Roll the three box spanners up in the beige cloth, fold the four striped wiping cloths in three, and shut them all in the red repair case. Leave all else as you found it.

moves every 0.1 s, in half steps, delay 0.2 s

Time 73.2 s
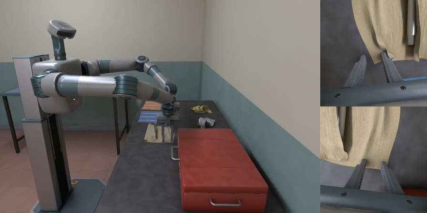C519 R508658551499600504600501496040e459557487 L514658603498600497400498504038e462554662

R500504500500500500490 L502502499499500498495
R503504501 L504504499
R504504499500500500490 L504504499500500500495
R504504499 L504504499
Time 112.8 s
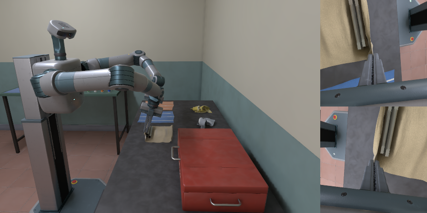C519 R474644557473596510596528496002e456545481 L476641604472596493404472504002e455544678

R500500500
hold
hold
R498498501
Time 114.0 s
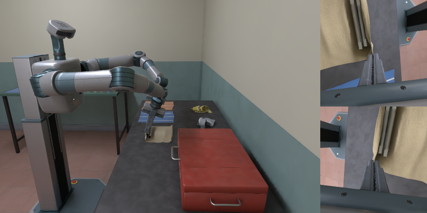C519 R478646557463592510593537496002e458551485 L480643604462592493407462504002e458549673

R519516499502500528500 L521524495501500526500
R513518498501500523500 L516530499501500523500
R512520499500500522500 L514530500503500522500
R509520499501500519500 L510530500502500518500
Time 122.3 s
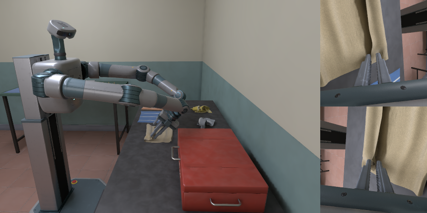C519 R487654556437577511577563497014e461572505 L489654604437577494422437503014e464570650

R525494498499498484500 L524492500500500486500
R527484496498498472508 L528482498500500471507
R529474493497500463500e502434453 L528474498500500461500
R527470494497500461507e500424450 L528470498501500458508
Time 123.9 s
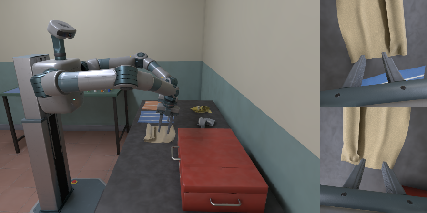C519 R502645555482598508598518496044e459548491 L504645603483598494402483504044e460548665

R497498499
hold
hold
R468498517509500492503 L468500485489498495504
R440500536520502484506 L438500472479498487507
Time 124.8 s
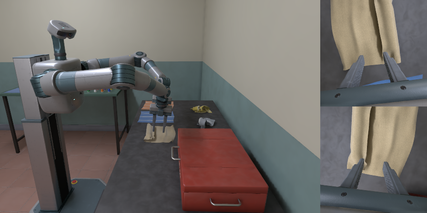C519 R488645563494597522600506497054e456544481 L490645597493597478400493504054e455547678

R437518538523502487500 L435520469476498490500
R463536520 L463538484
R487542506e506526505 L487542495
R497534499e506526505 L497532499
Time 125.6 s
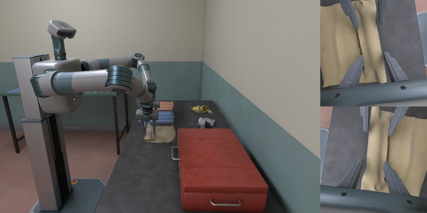C519 R479653569502594534600500496054e455547476 L480654592499594466400500504054e452551686

R500518500 L498518501
R497516499 L497516499
R497510499 L497510499
R497504499
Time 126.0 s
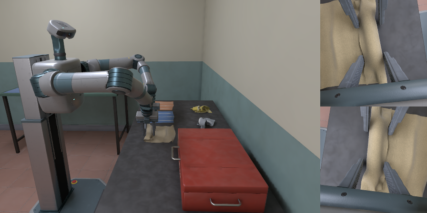C519 R479656569501594534600500496054e455549476 L480656592499594466400500504054e452554685

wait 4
R499498498
R500498500
hold
hold
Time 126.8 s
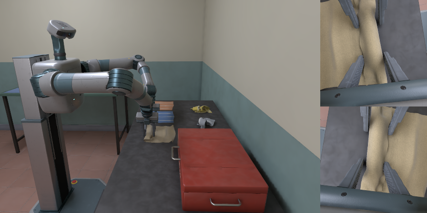C519 R479657569502594534600500496054e455549476 L480657592499594466400500504054e452554685

hold
R497498499500500500497 L497498499500500500497
hold
R497498499500500500497 L497498499500500500497
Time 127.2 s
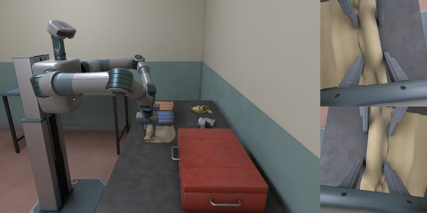C519 R479657569502594534600500496051e455549477 L480657592499594466400500504051e452554685

hold
R497498499500500500497 L497498499500500500497
hold
R497498499500500500497 L497498499500500500497
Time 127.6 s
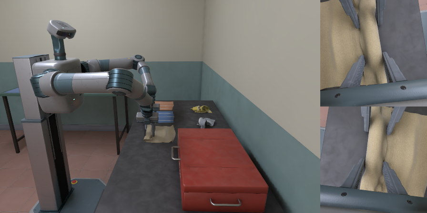C519 R479657569501594534600500496045e455549477 L480657592499594466400500504045e452554685

hold
hold
hold
R497500499500500500497 L499498498500500500497
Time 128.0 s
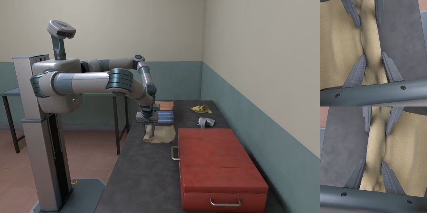C519 R479657569501594534600500496042e455549477 L480657592499594466400500504042e452554685

hold
R497498499500500500497 L497498499500500500497
L497498499
R499498498500500500497 L497498499500500500497
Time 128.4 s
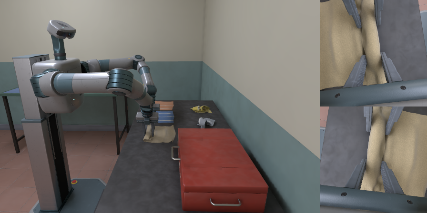C519 R479657569501594534600500496037e455550477 L480657592498594466400500504037e452554685

hold
hold
R497498499
hold
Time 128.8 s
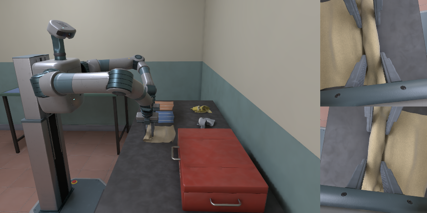C519 R479657569501594534600500496036e455550476 L480657592498594466400500503036e452554685

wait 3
R497498499500500500503 L497500499502500499503
hold
R499498498500500500505 L497498499500500500508
L497498499
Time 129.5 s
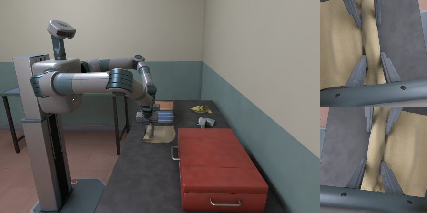C519 R479657569501594534600500496039e455550477 L480657592499594466400500504036e452554685

hold
hold
hold
hold
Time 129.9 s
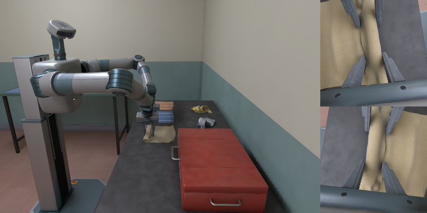C519 R479657569501594534600500496044e455550476 L480657592498594466400500504044e452554685

R497500499500500500506 L497498499502500499506
hold
hold
R497498499
R497488499 L499488498
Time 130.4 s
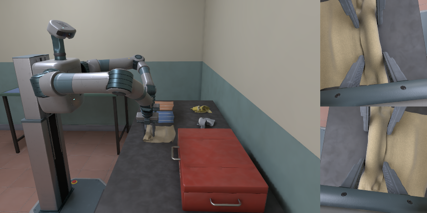C519 R479657569501594534600501496050e455550476 L480657592499594466400500503050e452554685

R499468498 L500470500
R501452497 L501452502
R501442497 L501442502
R517452489497500499497 L519452507503500501497e499472496
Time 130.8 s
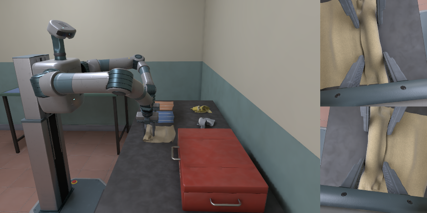C519 R479654569501594534600501496050e455547476 L480655592499594466400500504050e452552686

R545470474488500501496 L551470514512500499500
R571490459481500501500 L581490523520500501500
R587500453477500501500e515502540 L597500526524500500500
R592502450475500502500e518500551 L603502527524500500500
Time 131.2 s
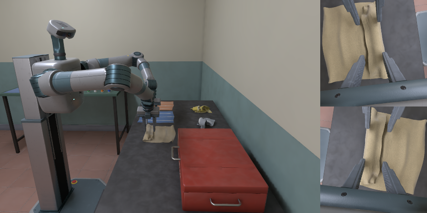C519 R483647566501595531600500496046e454544476 L485647594499595469400500503047e453547683

R590500451474500501500e519504557 L602500530526500499500
R590498451474500501500 L601500531525500498497
R590500451474500501500 L600500529525500498500
R573500458478500500500 L582500524522500497500
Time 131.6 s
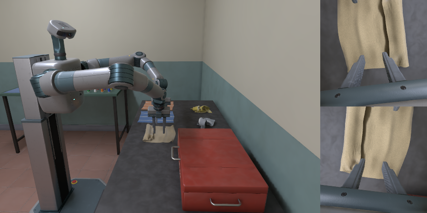C519 R499648558499599517600501496046e457544484 L503648599498599483400498504047e458548672

R545500474 L551500514
hold
hold
R497496499
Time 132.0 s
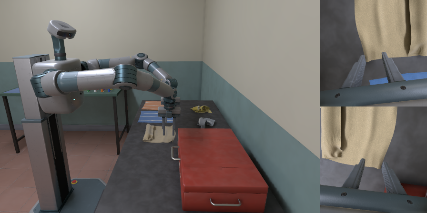C519 R511648552498600506600502496046e459546490 L515649603498600494400498503044e461549664

hold
hold
hold
hold
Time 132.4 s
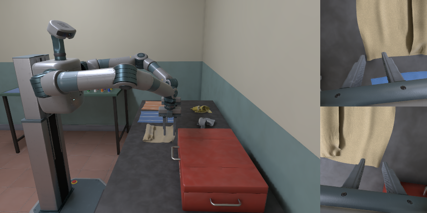C519 R511648552499600505600501496046e459546490 L516648603499600495400499503044e461549664

R504528495498500501500 L506526501503500501500
R510552490496500501500 L513552501
R509560492 L513558501
R507542496 L507542500502500499500
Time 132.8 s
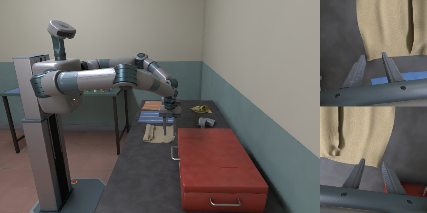C519 R512650552499600505600501496046e459549492 L516650603499600495400499503044e462552662

R500522500 L500522500502500499500
R497512499 L496514501
R497508499 L497508499
R497504499500500500493 L497504499500500500494
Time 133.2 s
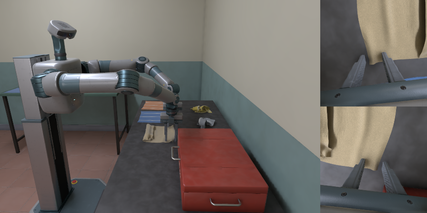C519 R513658551499600503600502496046e460553493 L518658603498600497400498503044e463556660

R497502499
R494502499500500500487 L494504499500500500493
R493502500 L493504500
R491502501500500500493 L491504501499500498492
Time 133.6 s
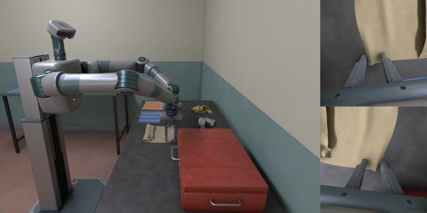C519 R513658551499600503600502496033e460554493 L517658603498600497400498503033e463556660

R490502500 L491504501e500498500
R490502500500500500495 L491504501499500498496
R490502500 L488504501
R490502500502500499495 L488504501500500500494
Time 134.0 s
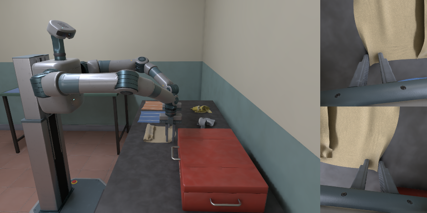C519 R512658551499600503600502496020e460553493 L516658603498600496400499503021e462554660

R490502500
R490502500500500500494 L491504501500500500495
R490502500 L488504501
R490502500500500500496 L488504501500500500496
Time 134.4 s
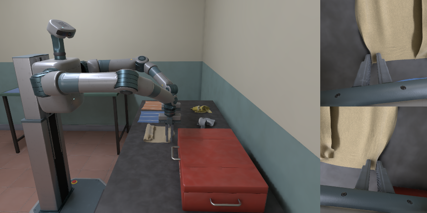C519 R511658551499600504600501496011e460552492 L515658603499600496400499503011e462554661

R490502500 L488504501
R492502498500500500495 L491504501500500500495
R489502498 L489504502
R489502498 L489504502
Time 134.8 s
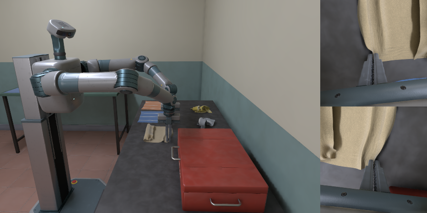C519 R509658551499600504600501496002e460552491 L514658603499600497400499503002e462553662

hold
L493504500
hold
hold
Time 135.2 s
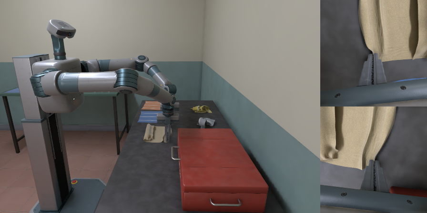C519 R508658551499600503600501496002e460551491 L513658603499600497400499504002e462553662

R497490499502500499500 L496492501
R497478499 L496480501497500499500
R497468499503500498500 L497468499
R494460499503500498500 L494456499498500497500
R486446500503500493500 L483440500497500492500
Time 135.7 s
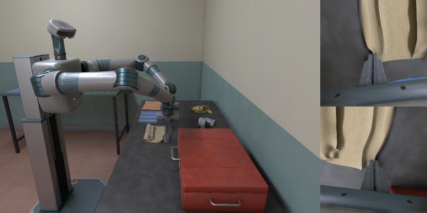C519 R508656551500600504600501496002e459550490 L513656603499600496400499504002e461552664

R476430500501500487500e485434481 L472424502499500488500
R467418501499500484500e480424477 L463412503499500484500
R462414501499500484500e477420480 L455408504499500484500
R452426501499500484500 L446420505499500484500
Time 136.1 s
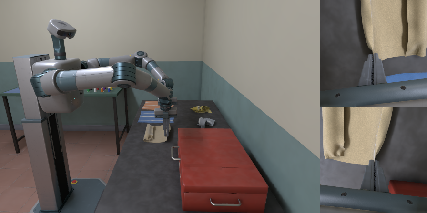C519 R505646551506600505600494496002e456539486 L510645603505600495400506504002e458543669

R445440501499500484500 L437436504499500484500e469438536
R436452502499500484500 L430448504499500484500
R435458503499500484500 L426454504500500483500
R432470503499500484500 L426468504500500486500
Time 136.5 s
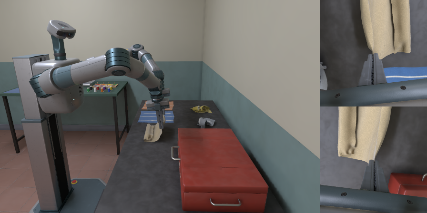C519 R497635551516599505599484497002e452527482 L500633604516599494401516503002e452531677

R432486503500500486500e488480486 L427484503500500486500
R433498502500500486500e495504482 L429498502500500486500
R441502502501500487500e499512484 L433502502498500487500
R457502500499500491500e501508494 L452500501
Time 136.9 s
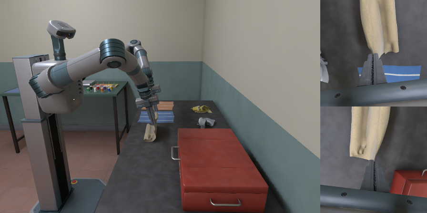C519 R486631552525597504597475497002e449521479 L488629605525597494403525503002e448525681

R477498501 L474498501499500496500
hold
hold
hold
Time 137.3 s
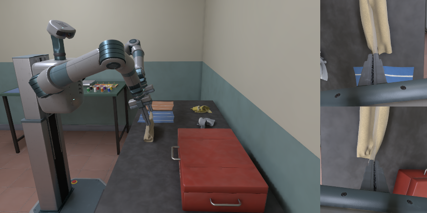C519 R480631552529596504596471497002e449521478 L482629605529595493404529503002e447525683

hold
hold
R477510501501500494500 L474510501501500494500
R455524501500500490500 L451524502502500492500
R438534501499500488500 L432534503500500490500e510526500
